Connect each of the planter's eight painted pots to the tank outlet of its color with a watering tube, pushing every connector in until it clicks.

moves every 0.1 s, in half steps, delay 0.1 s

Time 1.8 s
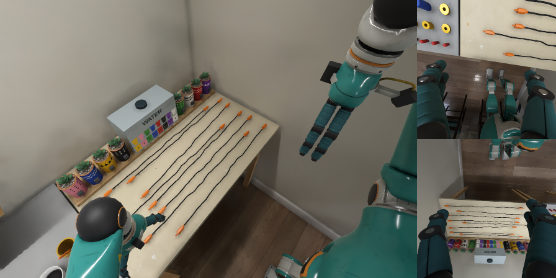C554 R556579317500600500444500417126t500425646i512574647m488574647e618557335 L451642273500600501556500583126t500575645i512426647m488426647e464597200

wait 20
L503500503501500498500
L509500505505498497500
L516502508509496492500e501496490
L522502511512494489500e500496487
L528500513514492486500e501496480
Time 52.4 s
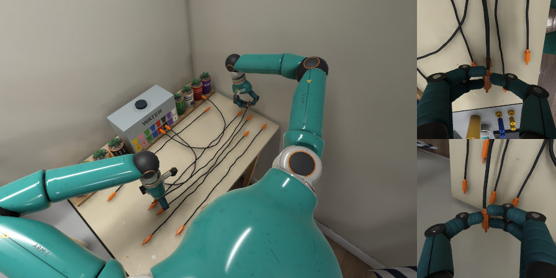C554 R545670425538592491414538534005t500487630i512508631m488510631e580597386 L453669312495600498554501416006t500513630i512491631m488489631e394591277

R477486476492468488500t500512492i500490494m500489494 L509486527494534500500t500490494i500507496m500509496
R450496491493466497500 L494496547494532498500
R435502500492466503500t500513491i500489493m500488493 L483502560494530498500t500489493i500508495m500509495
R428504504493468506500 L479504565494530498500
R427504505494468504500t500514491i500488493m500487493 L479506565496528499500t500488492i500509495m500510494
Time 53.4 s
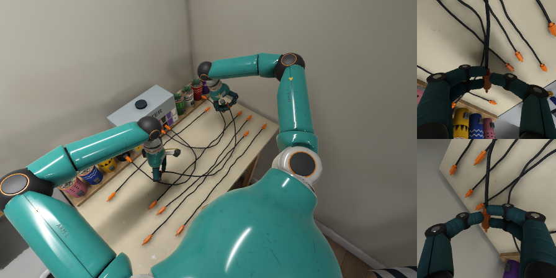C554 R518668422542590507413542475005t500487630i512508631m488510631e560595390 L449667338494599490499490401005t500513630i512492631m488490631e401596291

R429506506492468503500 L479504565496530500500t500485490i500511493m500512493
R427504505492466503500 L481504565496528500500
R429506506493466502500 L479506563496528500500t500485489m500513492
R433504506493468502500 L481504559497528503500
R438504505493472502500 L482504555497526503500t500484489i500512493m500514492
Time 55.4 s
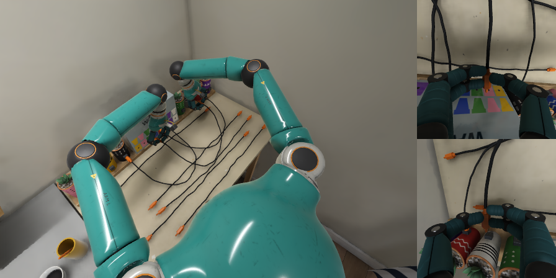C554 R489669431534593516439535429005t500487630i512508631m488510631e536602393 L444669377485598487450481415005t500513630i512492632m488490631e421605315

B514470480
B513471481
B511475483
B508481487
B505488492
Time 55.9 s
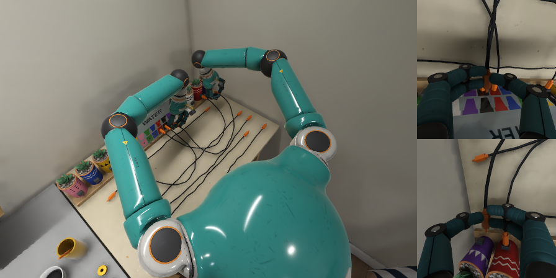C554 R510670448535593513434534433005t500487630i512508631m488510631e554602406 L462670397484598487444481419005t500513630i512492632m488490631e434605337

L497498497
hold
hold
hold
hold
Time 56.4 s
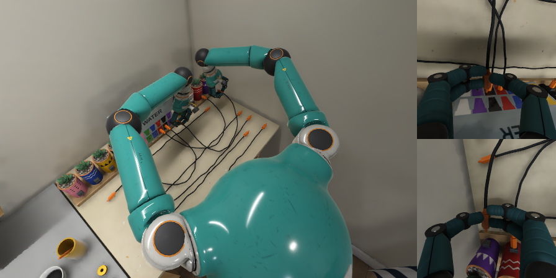C554 R512670450535593513433535434005t500487630i512508631m488510631e557602409 L463669399484598488444481420005t500513630i512492632m488490631e437605341

hold
hold
R503508513503498503500 L500508500
R505518528508496508500 L499518502
R503528542511492511500 L496530505500504500500
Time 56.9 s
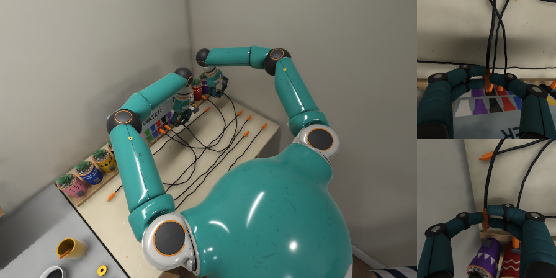C554 R513671452534593515433535434005t500487630i512508631m488510631e558602409 L463671399484598488444481420005t500513630i512492632m488490631e437606341

R495534546511488513500 L491536510500508500500
R486538542508486508500 L482540514500510500500
R480538534505486505500 L478538519500512500500
R479532523501488502500 L479530517500510500500
R486522515502492501500 L484522512500508500500
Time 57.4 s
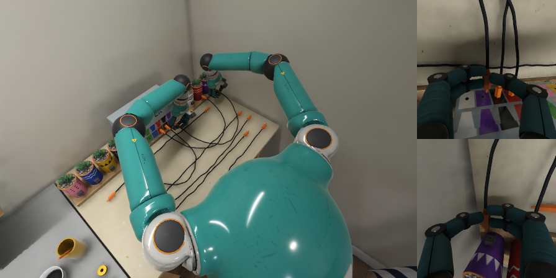C554 R510680463524594524438534429005t500487630i512508631m488510631e559608410 L459680403483598489437481424005t500513630i512492632m488490631e437612343

R492512506500496500500 L492510506
hold
hold
L500500500
L499500502
R495500505 L496502507500502500500
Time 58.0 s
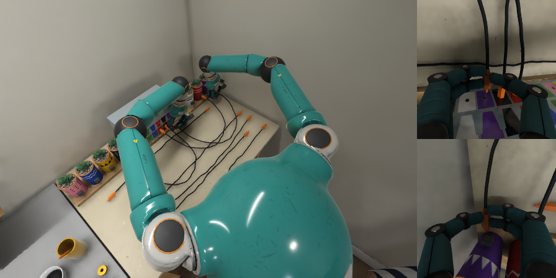C554 R509683464523594525440534427005t500487630i512508631m488510631e556610410 L458682404483598489435481426005t500513630i512492632m488490631e438614343

R489502509500498500500 L491504510
R487504509 L489504511
R487504509 L489504511
R487502509 L490502512
R487502509 L490500512
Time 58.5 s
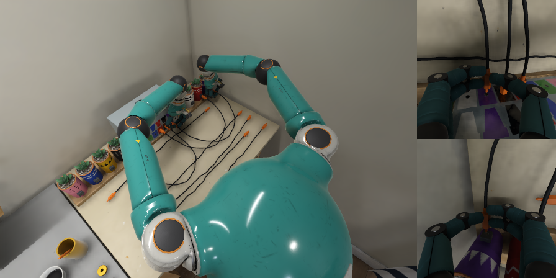C554 R506683466523594525441534427005t500487630i512508631m488510631e552612409 L455683407483598489435481427005t500513630i512492632m488490631e439615344

R489500511 L489498509
R489498509 L487496509
R487498511502498501500 L487496511
R484498512 L484498514t500482487i500515490m500516490
R484498512 L484498514
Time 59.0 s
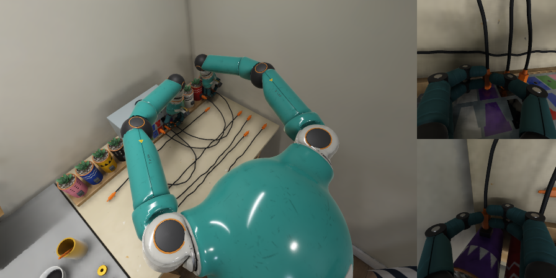C554 R504683469524594525441535427004t500488630i512508631m488510631e547615408 L453683409483598489435481427005t500513631i512492632m488490632e441616345

R482498514 L481498516
hold
hold
R493498504 L492500506
R498498501 L498500501
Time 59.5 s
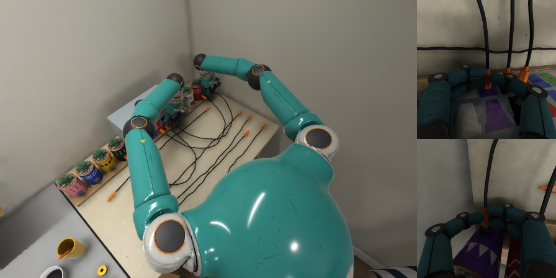C554 R503683469523594526441535427004t500488630i512508631m488510631e544616407 L452683410483598489435481427005t500513631i512492631m488490632e443617345

R498498499
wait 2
L498500501i500514491m500515491
R498498499t500511492i500492494m500491494 L498500499t500488491i500508493m500509493
Rt500500497i500504498m500502498 Lt500499496i500496497m500498497
Rt500492499i500512499m500509499 L500500500t500508499i500488499m500490499
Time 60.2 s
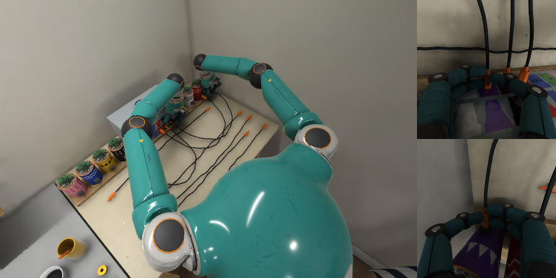C554 R503683469523594526441535427004t500487630i512508631m488510631e546615408 L452683410483598489435481427005t500513631i512492631m488490632e442616345

Rt500490500i500513500m500511500 Lt500510500i500487500m500489500
R501498498t500491501 L502498499500502500500t500510501
R504492499t500496500i500504500m500504500 L502490499t500504500i500496500m500496500
R505480497t500499500i500501500m500501500 L505480497500500500500i500499500e499480498
R508468492500504500500e512472501 L508468494500496500500t500499500
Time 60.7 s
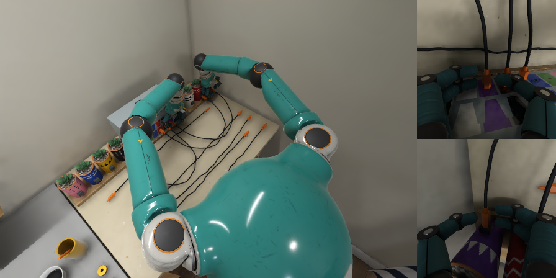C554 R503682469523594526442535427026t500478629i512521631m488521631e547614408 L453682410483598490434481427026t500523629i512479630m488479631e441616345

R516460488500508500500e518464503 L511460489500492500500
R521460483500514500500 L519460483500486500500
R527468478500522500500 L525468476500478500500
R529470477503526497500 L529470477500474500500
R527474476507526491500 L527474476498476499500
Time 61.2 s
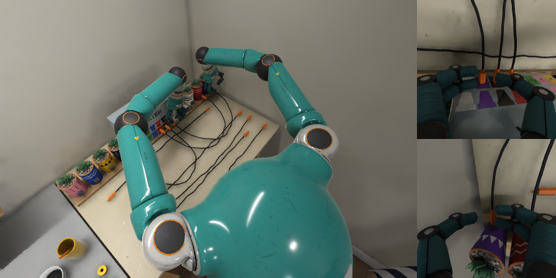C554 R507673465525594524434535434026t500478629i512520631m488521630e553606409 L457673406484598488443481420025t500522629i512479630m488479630e439609343

R517482484510518488500 L519482483498482499500
R508492492511508484500 L508490492500490500500
R501498496510502486500
R499500498510500488500 L500500500
hold
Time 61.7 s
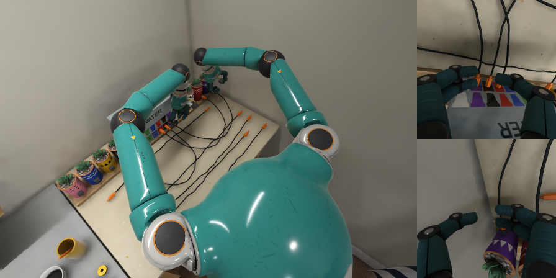C554 R512669461538588527430547446026t500478629i512520631m488521630e553603408 L461668402486598486454481413025t500522629i512479630m488479630e439606342

hold
hold
R500500500
B499500500
B491496500
B480490500
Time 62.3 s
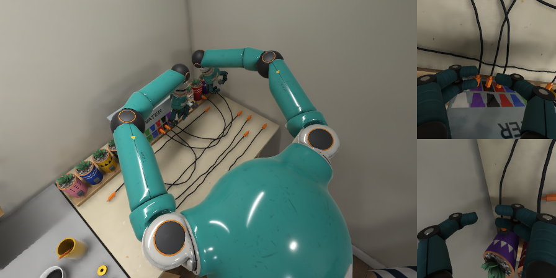C554 R512669461541587529431550447026t500478629i512520631m488521630e552603408 L461669402486598486454481413025t500522629i512479630m488479630e439606342

B472486499
B473487499
B484493499
hold
L490506506
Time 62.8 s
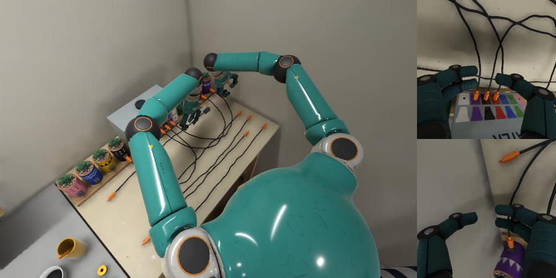C554 R524668454540587529431550448026t500478629i512520631m488521630e563603401 L474668394485598486454481413025t500522629i512479630m488479630e450606336

hold
hold
hold
hold
hold
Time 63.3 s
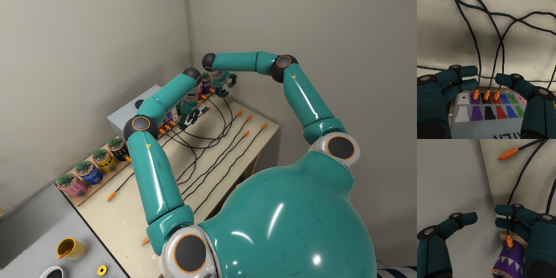C554 R522668455541587529431550448026t500478629i512520631m488521630e562603401 L472668395486598486454481413025t500522629i512479630m488479630e449606336

R498500499499504502500 L493500494500496500500
R497500497499508504500 L487500486501490498500
R493500496497512503500 L479500478502486499500
R490500497496516505500 L472502474502484499500
R489502495498520508500 L463502467502478499500
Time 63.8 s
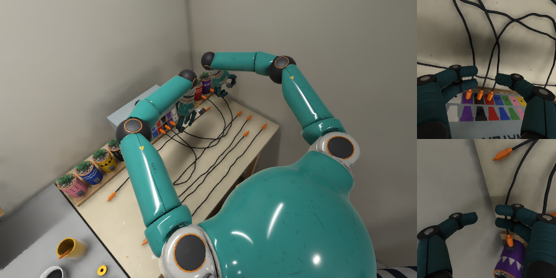C554 R521669454540588525426547452026t500478629i512520631m488521630e561604401 L469668392487598486461482410025t500522629i512479630m488479630e445606334

R487502494497524510500 L458502457503472497500
R485500494497528512500 L449500451503468497500
R483500493496530514500 L444500447505466497500e435488443
R484502491498532514500 L445502443505464497500e436488437
R486502492500534515500 L445502443505464497500e441490434
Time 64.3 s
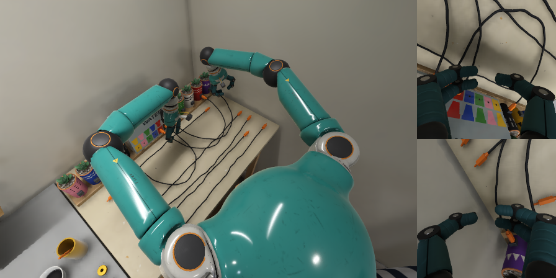C554 R517669452535593513412537471026t500478629i512520631m488521630e557607400 L456669379494599488487487402025t500522629i512479630m488479630e428604322

R486502492500534515500 L443502445504464499500
R484502491500532515500 L443502443504464499500
R484504491503532513500 L443502443504464499500
R484502491503532513500 L443500445504464499500
R484502491502532515500 L443500445504464499500
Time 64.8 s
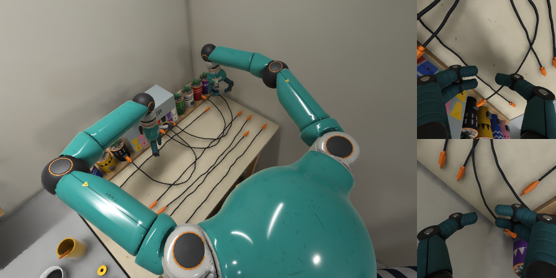C554 R513670449525597504403525502026t500478629i512520631m488521630e556608400 L440669364499600492522492403025t500522629i512479630m488479630e414603302

R484502491505534514500 L445502443504464499500
R484500491506534514500 L445502443504464501500e477490425
R484502491506532514500e519488505 L443502443504464501500e481488424
R486502490507532512500 L443500443506464502500
R484500489509534511500 L443502445505464504500
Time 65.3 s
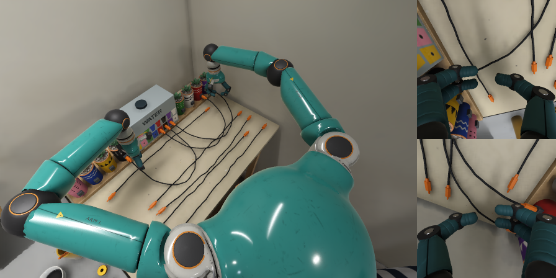C554 R508670447512599503406511533026t500478629i512520631m488521630e560607401 L424670348501600496553497416025t500522629i512479630m488479630e406601281

R484504489509534511500 L444502445503464503500
R484502491509534513500 L444502445503464503500
R482504489507532512500 L443504443503466503500
R479508486508530510500 L443508443503468503500
R476518483501524511500 L447516450503476503500
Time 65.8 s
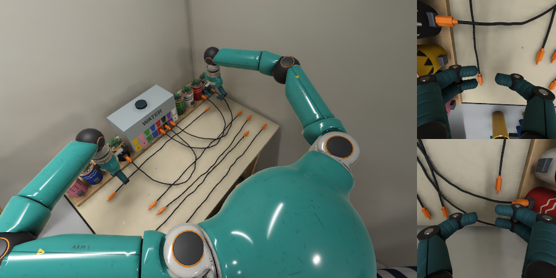C554 R503671444503600508421497561026t500478629i512520631m488521630e565605402 L409671333499600501579502438025t500522629i512479630m488479630e404601261

R474524482497516512500 L451524460501484502500
R473528484493508511500 L461526469
R477522485493502509500 L473522478500496500500
R488514491 L486514490
hold
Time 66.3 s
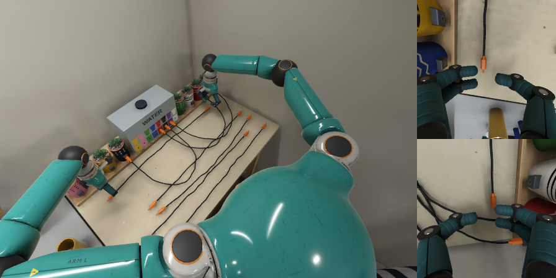C554 R496677440495600505428493569026t500478629i512520631m488521630e565609402 L398677324497600502585503447025t500522629i512479630m488479630e405602251

L500500500
hold
L500502500
R499512502499498502500 L502512501
R497524503501496502500e498508501 L502526499501500502500
R494538507503494503500e496514501 L500538500
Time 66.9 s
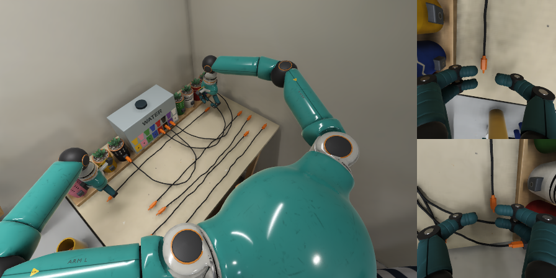C554 R496679440494600505427492568026t500478629i512520631m488521630e565610403 L398679324497600502585503447025t500522629i512479630m488479630e404602251

R491546510503494503500e492522500 L498546501
R489550511501496502500 L494550507502500501500e496510515
R487546511 L491548510e496506522
R492536508 L492536508e497506520
R497528503 L497526503e497510512
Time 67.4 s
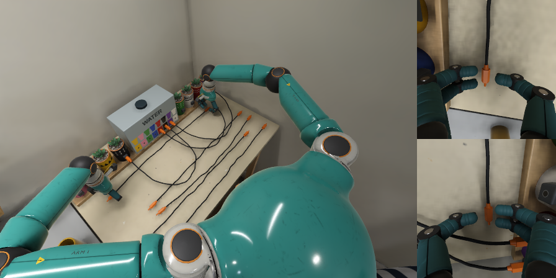C554 R493691443492599507425490565026t500478629i512520631m488521630e561616402 L397691326496600503585505448025t500522629i512479630m488479630e403605254

R499516502 L500514500
L500504500
hold
hold
R501500498t500506500i500495500m500495500 L500502500t500495500i500505500m500505500
R501502498500502500500 L500504500
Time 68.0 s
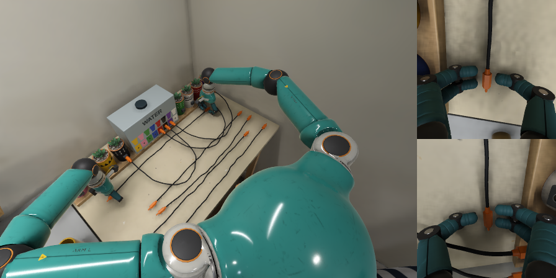C554 R493694443492599507425490565025t500478629i512520631m488521630e560618402 L396694326496600503585505448025t500522629i512479630m488479630e403606256

R501504498i500495500m500495500
Rt500503500i500495500m500495500 Lt500497500i500505500m500505500
Rt500502500i500495500m500495500 Li500505500m500505500
Rt500503500i500495500m500495500 Lt500497500i500505500m500505500
Rt500503500i500495500m500501500 Lt500497500i500505500m500505500
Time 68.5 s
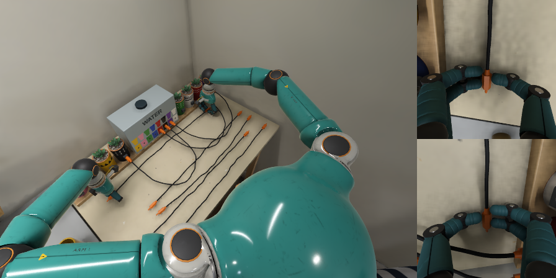C554 R493695443492599507426490566011t500485630i512513631m488513630e560619402 L396694326496600503585505448012t500516630i512487630m488487630e403606256

Rt500499500i500495500m500502500 Lt500501500i500505500m500500501
Rt500500499i500499500m500499500 Li500505500m500499500
Rt500506496i500496497m500494497 L500502500t500497498i500501499m500503498
Rt500512493i500492495m500489495 Lm500504498
Rt500510495i500493496m500491496 Lt500495498i500500499
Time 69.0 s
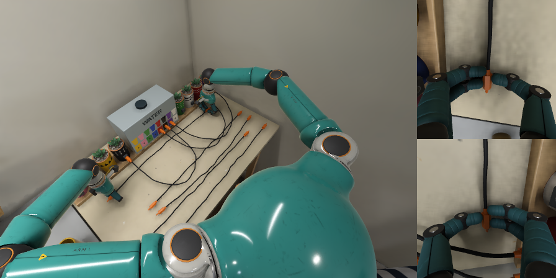C554 R493695443492599507426490566007t500486628i512509630m488512630e560619402 L396694326496600503585505447009t500515629i512491630m488488630e403606256

Rt500508496
R500500500t500508496i500493496 L500498500i500502499
R501488498t500509495i500492496m500491496 L502486499
R502474494t500510495m500490496 L507472498t500497499
R503458490500498500500t500510494i500491495m500490495 L516458494498502499500
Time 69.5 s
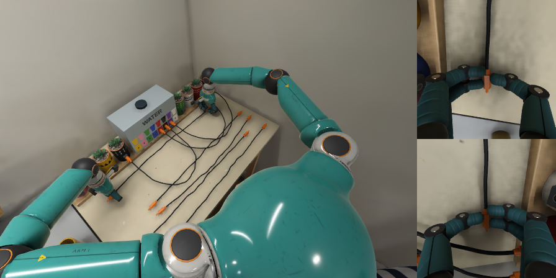C554 R493693442492599507426490566006t500487629i512509630m488511630e561618402 L397692326496600503585505447007t500514629i512491630m488489630e403606255

R503450490500494500500t500511494m500489495 L527450485495506496500t500497499i500503499m500504499
R498454493499488498500t500512493i500490494m500489494 L544452468492512490500t500496498i500504498
R495466495499484496500i500489494m500488494 L560460454488518484500t500495498m500505498
R493472496500480494500t500513492 L571466445482522483500t500494497i500505498
R492474498500478494500t500514491i500488493m500487493 L576468442480524482500m500506497
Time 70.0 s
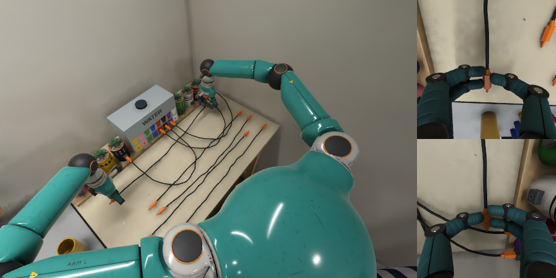C554 R493682440494600506419492558005t500487629i512509631m488511631e562612402 L409680317504600496579494439006t500514629i512491630m488489631e405602249

R492476498500478494500 L577470438480524482500t500493496i500506497
R494478498500478494500t500515490i500487492m500486492 L578472436478524482500m500507497
R494476498501478496500 L580470437478524483500
R492476500501478496500 L579470439475526485500t500491495i500507496m500508496
R494476500502476494500t500516489i500486491m500485491 L580470441475528485500
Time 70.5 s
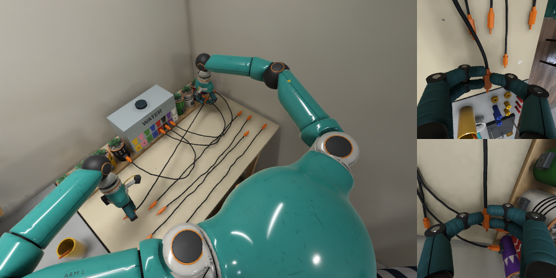C554 R491675439498600505408496540005t500487629i512508631m488511631e558610401 L430672300515595474560470426006t500514630i512491631m488490631e406600244

R496476499502474494500 L580474449477528487500
R499478498501472498500e497482497 L576478479480532490500t500490494i500509495m500509495e489492561
R503484497500472500500 L568484517485534494500
R506492493497472503500 L553492558494534498500t500489493i500510495m500510494
R506496487495472505500 L540500590504532501500
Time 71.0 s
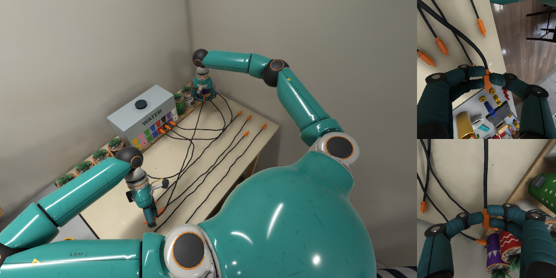C554 R490670437499600505401498515005t500487629i512508631m488511631e556607399 L450666295511588455534454418006t500513630i512491631m488490631e405599257

R506500485495472505500 L532504602508530500500
R507500483493474504500 L529504605510530501500t500488492i500511494m500511494
R507500483492474506500 L527504605510528501500e529500605
R504500485492474506500 L527504605510528501500t500487491i500511493m500512493
R506500485493474504500 L526506602510528501500
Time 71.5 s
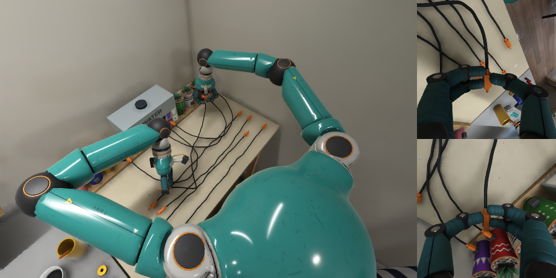C554 R491669433493600499401493489005t500487629i512508631m488511631e562607401 L458666323498591460510460409006t500513630i512491631m488490631e409600290

R506502485493474504500 L525506604511528499500
R504500485493474504500 L526504602511528499500t500485490i500513492m500513492
R506502485493474502500 L526504602511528499500
R506500485491474502500 L526504602511530499500e551502564
R504500485491474502500 L524504602511530499500t500484489m500514491
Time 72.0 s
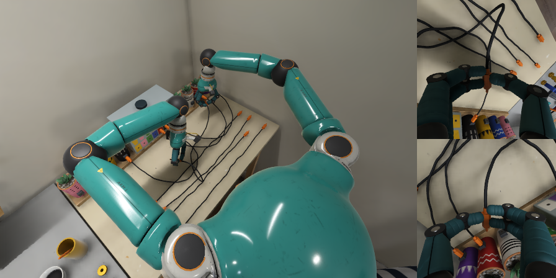C554 R493670429492599490407489465005t500487629i512508631m488511631e565609402 L466668352489595469484468407005t500513630i512491631m488490631e421603313

R504500485491474502500 L524504602511528497500
R506500485491474502500 L524506600511528497500
R504500485493476502500e500498500 L524504596509526496500
R504502486494478500500 L520504586509524496500
R503500488494482500500 L515502573509520498500
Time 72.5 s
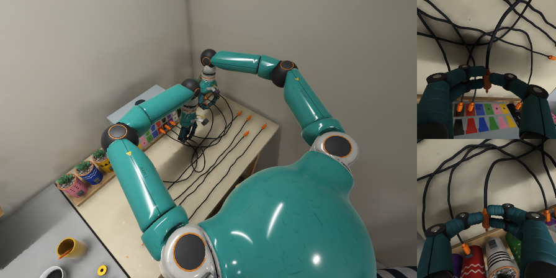C554 R494670424493598481418484445005t500487629i512508631m488511631e565610403 L472669379485597480459476412005t500513630i512491631m488490631e437606329

R503500490496486501500 L513502559507518498500
R504500495498488501500 L510502546505514497500
R503500497498492499500 L508502531504508499500
R501500498498496499500 L504502516
Li500514491
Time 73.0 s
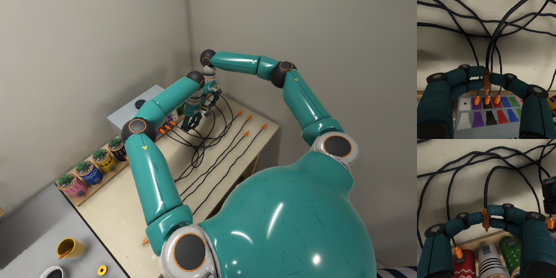C554 R495670422496597477425482437005t500487629i512508631m488511631e564611403 L475669393485598486448480417005t500513630i512491631m488490631e447608335

L500500500
hold
B501500499
B509503495
B523509489
B534513484
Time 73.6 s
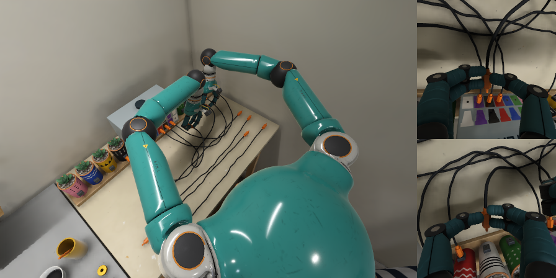C554 R495669424495597478424482437005t500487629i512508631m488511631e564611403 L475669395484598487447481417005t500513630i512491631m488490631e447608337

B535513484
B526509488
B511504494
hold
hold
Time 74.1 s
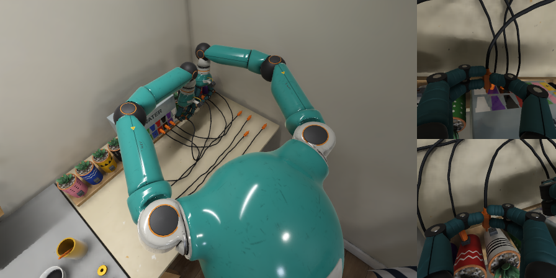C554 R489670436494597477422482441005t500487629i512508631m488511631e558611412 L468670407484598487444481420005t500513630i512491631m488490631e438608351

hold
hold
hold
hold
R500500498
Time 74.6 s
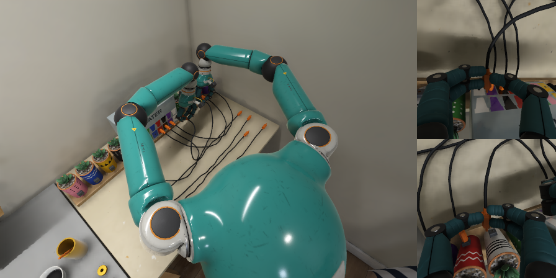C554 R490670435494597477422482441005t500487629i512508631m488511631e558611411 L469669406484598488444481419005t500513630i512491631m488490631e438608351

R501504496502498502500 L500506500
R501508494505494505500 L500512500
R504512493507490508500 L500516498
R502518492506488510500 L500518500500502500500
R497524495506486510500 L493526505500504500500
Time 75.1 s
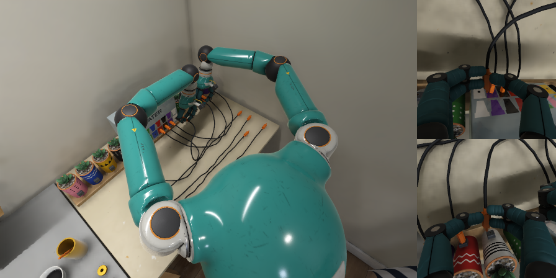C554 R490672434491598481426481436005t500487629i512508631m488511631e562611412 L469672406484598488444481420005t500513630i512491631m488490631e438609351

R489530502506484510500 L487534512500508500500
R481532510503486507500 L482536515500510500500
R478532516501488504500 L480532516500510500500
R481526514502490502500 L481526514500510500500
R488518510500492500500 L485518511502508500500
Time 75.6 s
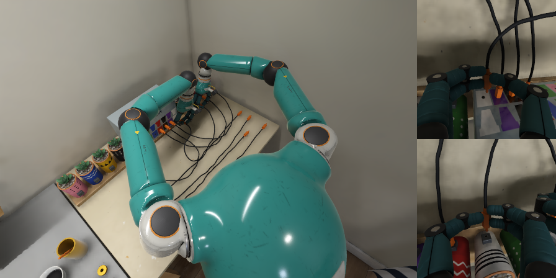C554 R486680436487598483436479426005t500487629i512508631m488511631e561616412 L465681410483598488438480424005t500513630i512491631m488490631e439615351

R495510505 L494508507
hold
R500500500502500500500 L500500500
hold
hold
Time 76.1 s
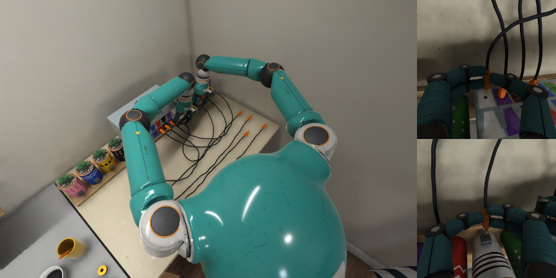C554 R485682437488598483438479424005t500487629i512508631m488511631e558618412 L463682411483598490436481426005t500513630i512491631m488490631e439616351

R496502507 L495504505500502500500
R491504512 L490506508
R487506512502500502500 L488506510500504500500
R488506510 L488504510500504500500
R490504510 L490502510
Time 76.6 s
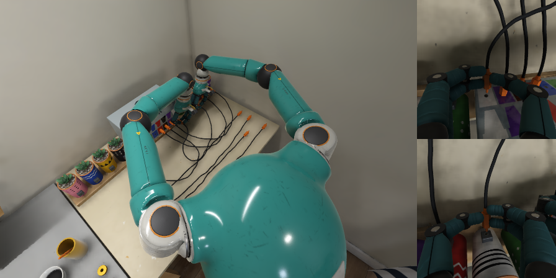C554 R483683439487598484438479424005t500487629i512508631m488511631e555619411 L461683413483598490434481427005t500513630i512491631m488490631e439617352

R490500510500502500500 L489500512
R488498510 L487496512
R488500510 L488494510
R487500512 L487494512
R485498513 L485496513
